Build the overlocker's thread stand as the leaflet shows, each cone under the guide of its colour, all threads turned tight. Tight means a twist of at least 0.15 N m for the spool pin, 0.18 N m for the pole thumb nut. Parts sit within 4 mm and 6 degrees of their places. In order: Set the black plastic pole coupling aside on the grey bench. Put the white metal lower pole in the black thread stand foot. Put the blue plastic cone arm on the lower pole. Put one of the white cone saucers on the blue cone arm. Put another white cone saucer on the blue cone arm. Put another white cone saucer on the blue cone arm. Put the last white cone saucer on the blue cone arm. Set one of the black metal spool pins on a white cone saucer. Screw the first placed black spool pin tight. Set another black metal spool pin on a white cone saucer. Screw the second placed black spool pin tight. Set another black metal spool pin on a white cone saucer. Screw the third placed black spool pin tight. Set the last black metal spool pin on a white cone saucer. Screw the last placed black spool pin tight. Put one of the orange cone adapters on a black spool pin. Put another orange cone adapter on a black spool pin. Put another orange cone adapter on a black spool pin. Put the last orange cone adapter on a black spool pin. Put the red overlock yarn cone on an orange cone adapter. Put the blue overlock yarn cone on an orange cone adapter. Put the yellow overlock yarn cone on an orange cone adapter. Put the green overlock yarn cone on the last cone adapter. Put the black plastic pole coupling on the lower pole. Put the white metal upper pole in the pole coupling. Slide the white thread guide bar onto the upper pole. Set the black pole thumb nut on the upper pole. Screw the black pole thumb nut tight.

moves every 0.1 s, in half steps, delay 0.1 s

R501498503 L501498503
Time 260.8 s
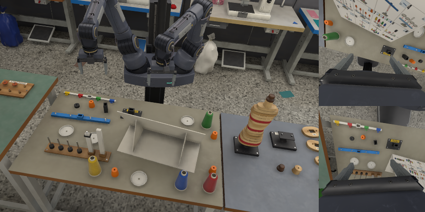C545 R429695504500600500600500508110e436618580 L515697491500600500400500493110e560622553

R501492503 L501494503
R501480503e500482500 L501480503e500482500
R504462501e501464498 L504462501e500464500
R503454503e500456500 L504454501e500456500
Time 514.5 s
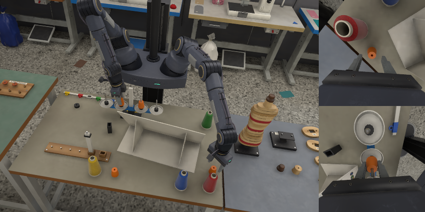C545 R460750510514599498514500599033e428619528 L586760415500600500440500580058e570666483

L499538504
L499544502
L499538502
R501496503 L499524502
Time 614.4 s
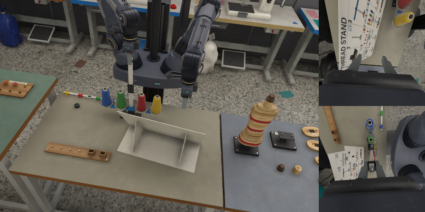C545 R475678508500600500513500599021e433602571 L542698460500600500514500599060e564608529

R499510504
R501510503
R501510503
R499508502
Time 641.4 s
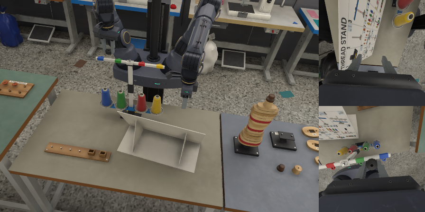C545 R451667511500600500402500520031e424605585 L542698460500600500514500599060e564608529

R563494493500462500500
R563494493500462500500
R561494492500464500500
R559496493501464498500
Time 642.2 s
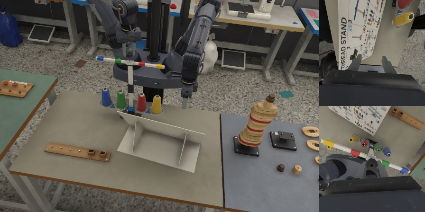C545 R474668508500600500406500466031e420607564 L542698460500600500514500599060e564608529

R501510503
hold
hold
hold
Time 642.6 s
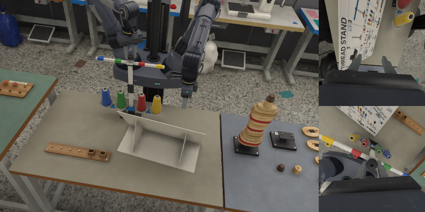C545 R475670508500600500409500459031e420607563 L542698460500600500514500599060e564608529

hold
hold
R499500504
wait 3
R499500502
R497506501
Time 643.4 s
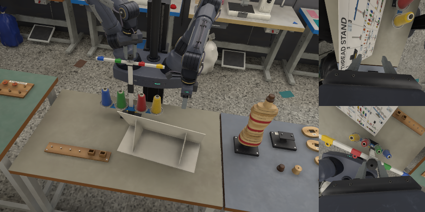C545 R475670508500600500409500459031e420607563 L542698460500600500514500599060e564608529

R497508501
R499508502
R499506502
R499508502
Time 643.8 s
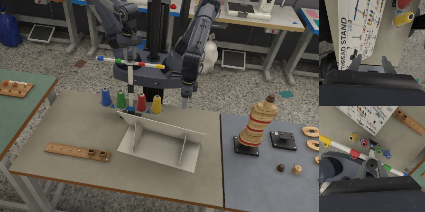C545 R475672508500600500409500459031e420607563 L542698460500600500514500599060e564608529

R501510503
R501508503
hold
hold
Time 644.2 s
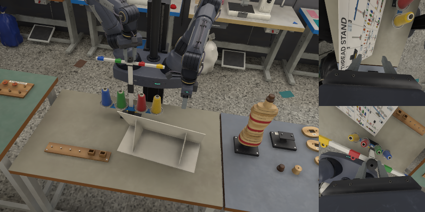C545 R475674508500600500409500459031e420607563 L542698460500600500514500599060e564608529

hold
R499498502498524499500
R499498502498552499500
R501498503500578500500
R501500503500600500500
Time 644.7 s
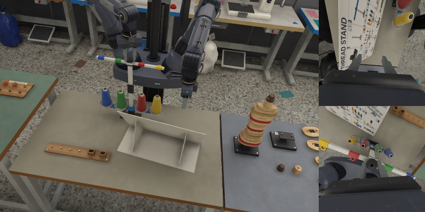C545 R475674508500600500403500477031e420607563 L542698460500600500514500599060e564608529

R501500503500608500500
R499498502500608500500
R499498502499610502500
R499498502499612502500
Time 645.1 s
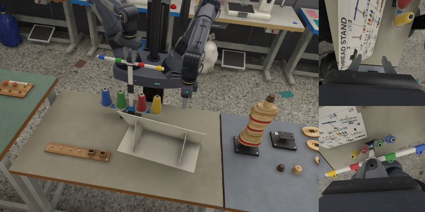C545 R475674508500600500415500552031e422606565 L542698460500600500514500599060e564608529

R501500503499610502500
R500500504500610500500
R499498504500610500500
R499498502500610500500
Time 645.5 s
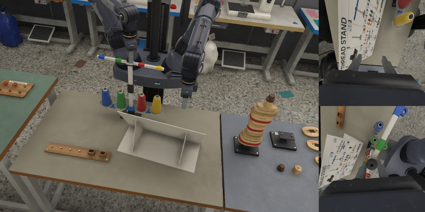C545 R475674508500600500481500598031e423605566 L542698460500600500514500599060e564608529

R499498502499612502500
R501500503499612502500
R499500502500612500500
R499498502500610500500
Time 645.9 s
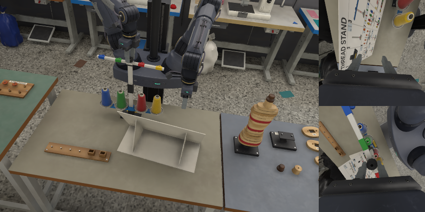C545 R475674508500600500561500580031e424605567 L542698460500600500514500599060e564608529

R499498502500610500500
R501500503499612502500
R500500504499610502500
R499500504500612500500
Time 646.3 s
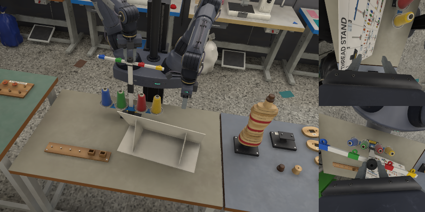C545 R475674508500600500600500509031e425604567 L542698460500600500514500599060e564608529

R499498502500608500500
R501498503500608500500
R501500503500610500500
R501500503500610500500
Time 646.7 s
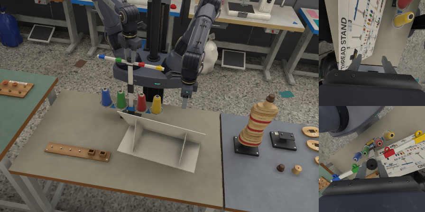C545 R475674508500600500573500432031e426604568 L542698460500600500514500599060e564608529

R499500502500612500500
R499500502500610500500
R500500504500610500500
R500500504500602500500
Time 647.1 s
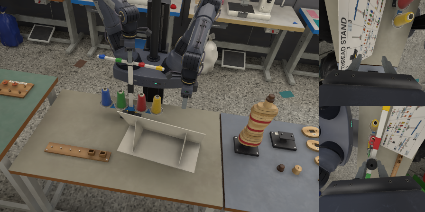C545 R475675508500600500498500400031e427604568 L542698460500600500514500599060e564608529

R501498503500570500500
R499498502500532500500
R499500502500518500500
R501500503500514500500
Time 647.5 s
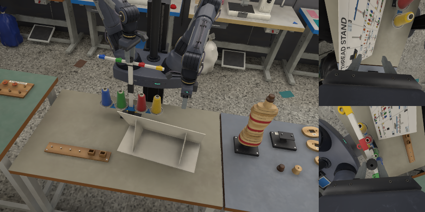C545 R475675508500600500448500415031e428604569 L542698460500600500514500599060e564608529

R501498503500514500500
R499498502500514500500
R499500502501514498500
R501500503500514500500
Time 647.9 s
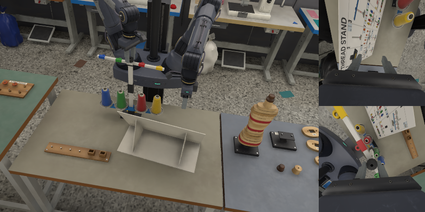C545 R475675508499600500439500421031e428604569 L542698460500600500514500599060e564608529

R501498503500514500500
R499498502500512500500
R499500504501514498500e508496507
R500502504500514500500e521492513
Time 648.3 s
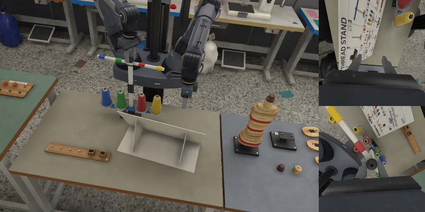C545 R475675508500600500431500428031e428604569 L542698460500600500514500599060e564608529

R503500503500514500500e529490518
R501502503500514500500e534492518
R501502503500514500500e537492519
R499500502500514500500e539492520
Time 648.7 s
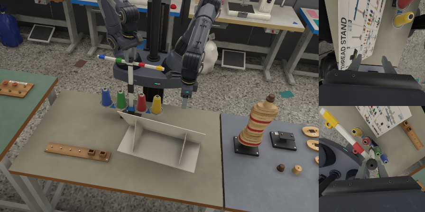C545 R475675508500600500424500435031e433602572 L542698460500600500514500599060e564608529

R499500502500520500500e550490525
R499500502500524500500e560492527
R500500504500526500500e563494525
R499500504500526500512e564498524
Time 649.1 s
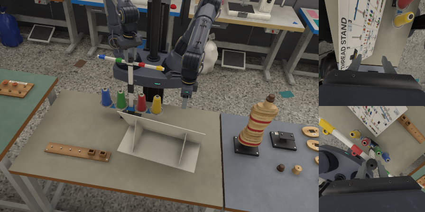C545 R475675508500600500415500447031e444600578 L542698460500600500514500599060e564608529

R499500502500520500500e547500517
hold
R497498501
R497498501500498500500
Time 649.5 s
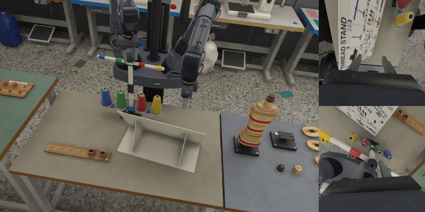C545 R475675508500600500409500459043e453600581 L543698460500600500514500599060e564608529

R499500504500482500500e504500501
R500500504500458500500
R501498503500430500500
R499498502500406500500
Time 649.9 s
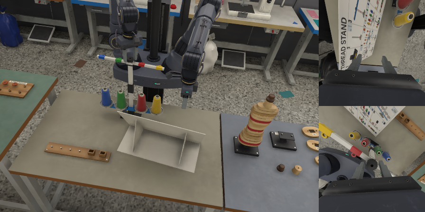C545 R475675508500600500416500446043e452600581 L543698460500600500514500599060e564608529

R497500501500392500500
R499500502500390500500
R499498502501390498500
R499498504501388498500
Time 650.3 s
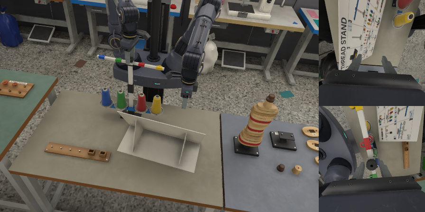C545 R475675508499600500477500403043e445600578 L542698460500600500514500599060e564608529

R499498504500390500500e487500495
R501500503500390500500
R501500503500390500500
R499500502500392500500
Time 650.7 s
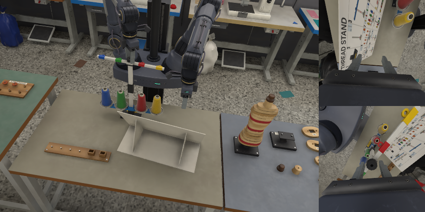C545 R475675508500600500557500418043e441600577 L542698460500600500514500599060e564608529

R499498502500392500500
R499498502500392500500
R499498504500388500500
R499500504500388500500
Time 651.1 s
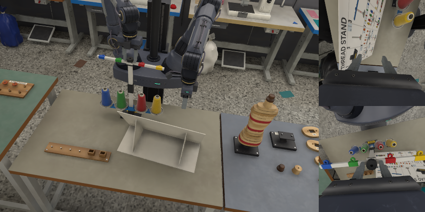C545 R475675508500600500599500486043e438601575 L542698460500600500514500599060e564608529

R499500502500390500500e499500497
R501498503500392500500
R501498503500390500500
R499500502500390500500
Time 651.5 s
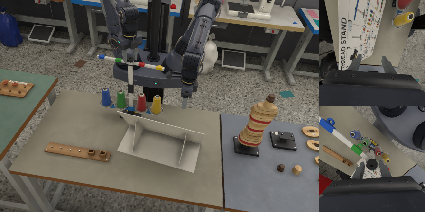C545 R475675508500600500577500564043e437601575 L542698460500600500514500599060e564608529

R499500502500390500500
R499498502500390500500
R499498502500392500500
R501498503500388500500
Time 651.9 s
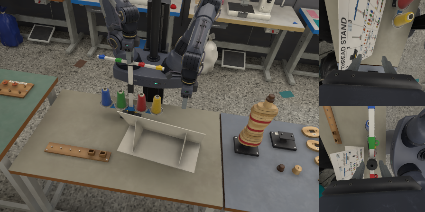C545 R475675508500600500504500600043e435601574 L542698460500600500514500599060e564608529

R501500503500390500500
R499500502500390500500e502500501
R499500502500388500500
R501498503500390500500
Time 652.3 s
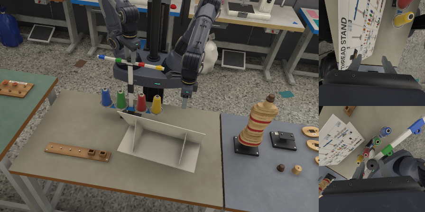C545 R475675508500600500428500570043e434601573 L542698460500600500514500599060e564608529

R499498502500392500500
R499498502501392498500
R501500503501404498500
R501500503498428499500
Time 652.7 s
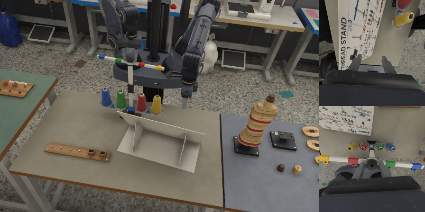C545 R475674508500600500400500493043e433602572 L542698460500600500514500599060e564608529

R499500504498456499500
R499498504500484500500
hold
R501498503500500500500
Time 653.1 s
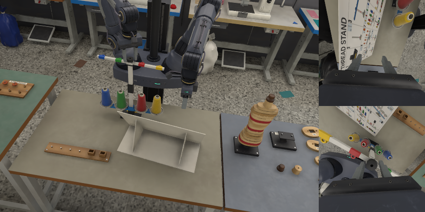C545 R475675508500600500409500459043e433602572 L542698460500600500514500599060e564608529

R499500502500500500460
R499500502500500500460
R499500502500500500460
R501498503
hold
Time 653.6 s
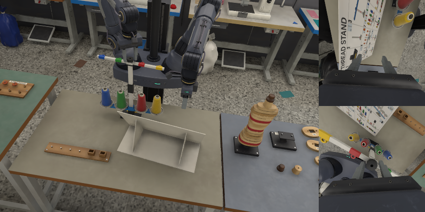C545 R475675508500600500409500459037e433602572 L542698460500600500514500599060e564608529

R501498503500500500490
R499498502500502500490
R499498502500518500490
R499498502500542500500
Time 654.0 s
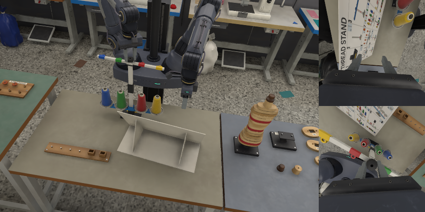C545 R475675508500600500408500461031e433602572 L542698460500600500514500599060e564608529

R501498503500570500500
R501498503500594500500
R499498502500606500500e509498506
R499498502500608500500
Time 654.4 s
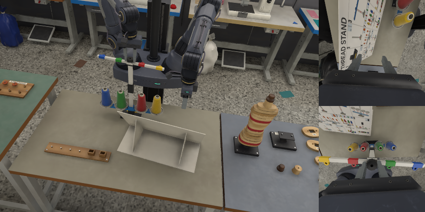C545 R475675508500600500402500518031e433602572 L542698460500600500514500599060e564608529

R501498503499610502500
R500498504499610502500
R499498504500612500500
R499498502500610500500
